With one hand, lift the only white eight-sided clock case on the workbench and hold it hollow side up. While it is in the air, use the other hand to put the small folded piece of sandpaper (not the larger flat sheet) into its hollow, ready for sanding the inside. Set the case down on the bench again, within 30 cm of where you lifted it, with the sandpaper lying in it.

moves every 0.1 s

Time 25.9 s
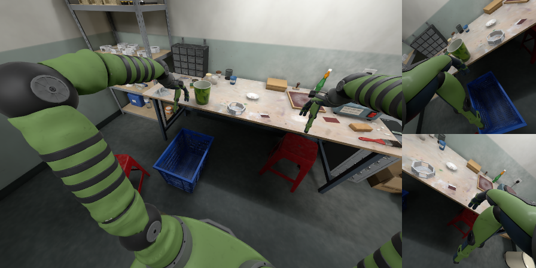C545 R622601372500600500540500592118t515472641i523610644m506610644e584528259 L471604414500600500460500408118t515527641i523390644m506390644e426528304

R500499499 L500499499m500501500
R500501501501500500500 L503500501t500495502i500506500m500506500
R500504505 L507502503501501499500t500489502i500512500m500512500
R499511513503499499500 L517505509502501499500t500489502i500512500m500512500
R498518522506498498500 L526508515504502498500t500492503i500512500m500512500
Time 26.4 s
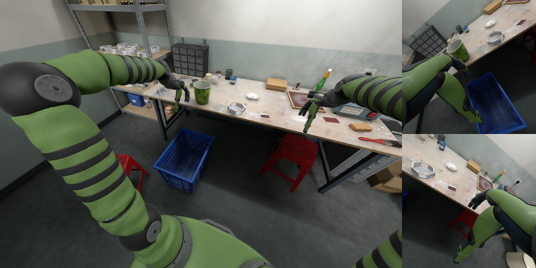C545 R622603374500600501540499592118t515472641i523610644m506610644e584529260 L473605415501600501459501409102t515517643i523401644m506401644e427528306

R498524530508498497500 L535511520505503497500t500490500i500512500m500512500
R498527534509497497500 L541513523506503497500t500492499i500512500m500512500
R497529536509497497500 L544514524506503497500i500512500m500512500
R498529536509497497500 L545515525506503497500t500495500i500512500m500512500
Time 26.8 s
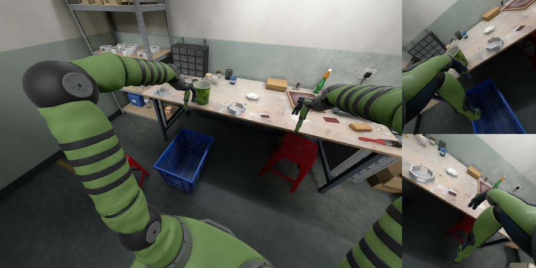C545 R622611385503599510537490592118t515472641i523610644m506610644e584532268 L485609422504600506457507410080t515510646i523416644m506416644e432530313

R497529537510497497500 L545515525507504496500t500492499i500512500m500512500
R498529537510498497500 L545515526507504496500t500491500i500512500m500512500
R497530537510497497500 L545515526507504496500t500493501i500505500m500506500
R497530537510497497500 L545514526507503496500t500490501i500505500m500505500
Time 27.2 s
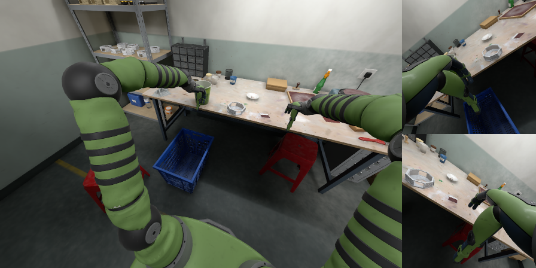C545 R621621398506598520534479592118t515472641i523610644m506610644e584537277 L500614431508599512453515413057t515502645i523430644m506430644e439533323

R498530537510497497500 L545515525506503496500t500490501i500504500m500503500
R498530537510497497500 L545515525506504496500t500489501m500503500
R498530537510498497500 L545515525506504497500t500499500
R497530538510498497500 L545515526507504497500t500493501i499505498m500503499
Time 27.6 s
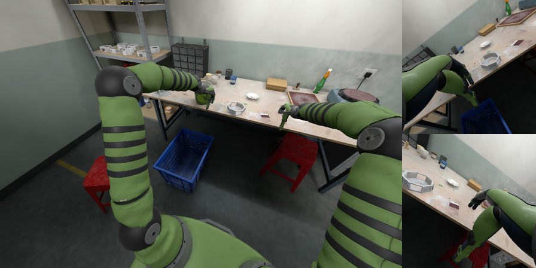C545 R621629409509595529530470590118t515472641i523610644m506610644e586545287 L513619439512598517451521415042t515490646i523434644m506433644e447539332

R497530538510497497500 L545515526507503496500t500497500i500499500m501500500
R498530537509497497500 L544515526507503496500t500495500i500499500m500499500
R498530537509497497500 L544515526507503496500t500498500i500500501m500501500
R498530537510497497500 L545515526507504496500t500491501i500506499m500503499
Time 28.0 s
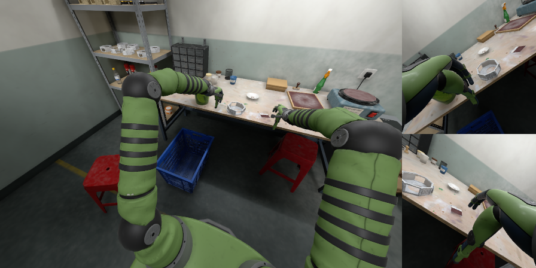C545 R621640423511591539526459587118t515472641i523610644m506610644e587555297 L530624449517595524449530419037t515486646i523434644m506434643e457546340

R497530537510497497500 L545515526507504496500t500499500i500499500m500499500
R498531537510497497500 L545515526507504497500m500498501
R500530537508498498500 L544515526507503497500m500498501
R502530535507498498500 L545515525506503496500
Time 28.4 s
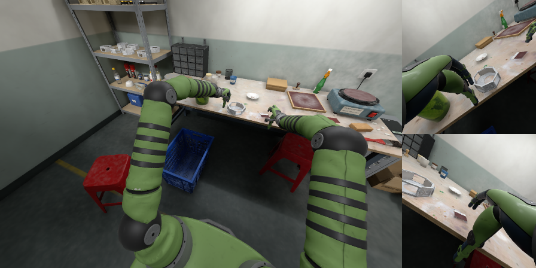C545 R620650436513586549522450584118t515472641i523610644m506610644e588569307 L545629458522593530446537424036t515484647i523434643m506433644e466556348

R506529533505499499500 L542517525506503496500
R508527530 L537519525505503497500
R509523525 L530522523504502498500
R507517518 L524524521
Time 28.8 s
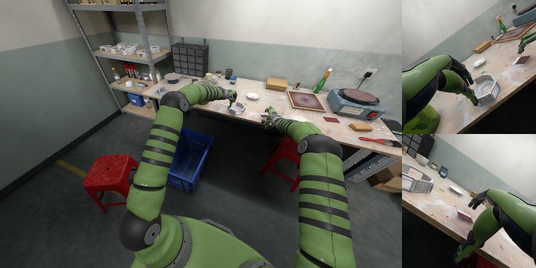C545 R623659447513584552520446582118t515472641i523610644m506610644e590584314 L558636466526590534445543428036t515485646i523434644m506433644e474569356

R505510510 L517523517
L511518513
R501501501 L506511508
hold
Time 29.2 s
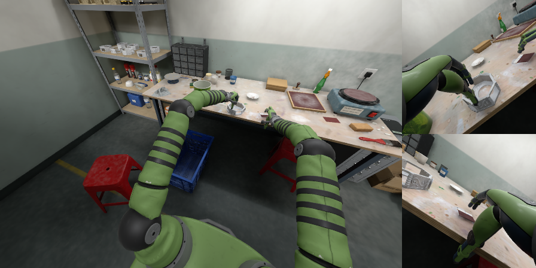C545 R624662450513584552520446582118t515472641i523610644m506610644e591590315 L562642471526590535445544428036t515485646i523434644m506433644e478578360

hold
hold
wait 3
R499497499 L500498498
hold
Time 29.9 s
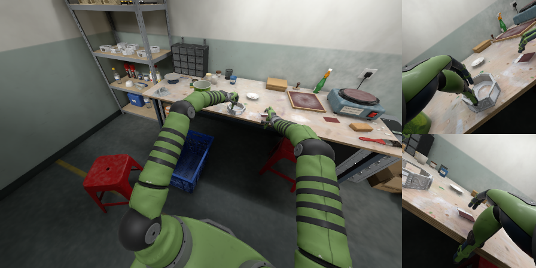C545 R624662450513584553520446582118t515472641i523610644m506610644e591590315 L563643472527590535446544428036t515485646i523434644m506433644e479579360

hold
hold
hold
L500501498
L500505498
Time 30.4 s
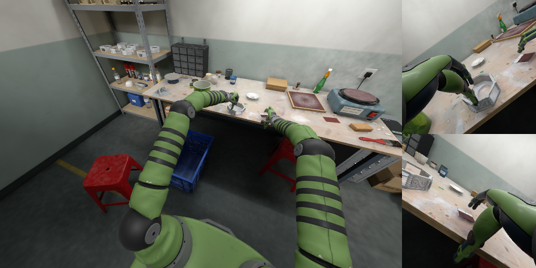C545 R624662450513584553520446582118t515472641i523610644m506610644e591590315 L563643471527590535446544429036t515485646i523434644m506433644e479579360

L501512498
L501518499
L501522499
L500524499
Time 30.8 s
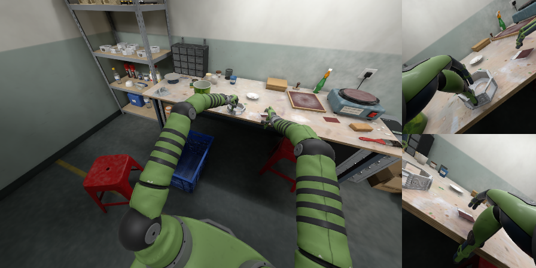C545 R624662450513584553520446582118t515472641i523610644m506610644e591590315 L563648471527590535446544428036t515485646i523434644m506433644e479581361

L500522499
L499521499
L499516499
L499511499
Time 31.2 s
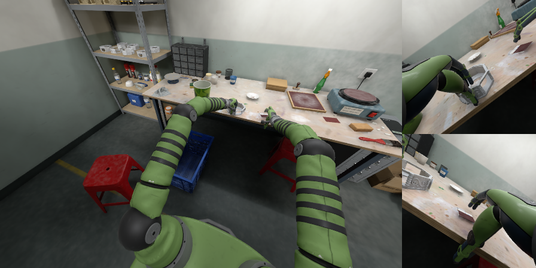C545 R624662450513584553520446582118t515472641i523610644m506610644e591590315 L563656471527590535446544429036t515485646i523434644m506433644e480584362

hold
L500502499
hold
hold
hold
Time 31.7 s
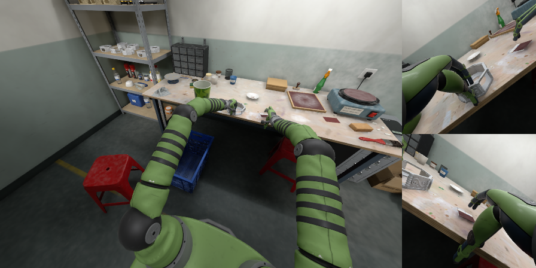C545 R624662450513584553520446582118t515472641i523610644m506610644e591590315 L563657471527590535446544429036t515485646i523434644m506433644e480585362

Lt502484499i503507501m500507501
hold
Lt502486499i502507501m500508501
Lt501494500i499507501m500510499
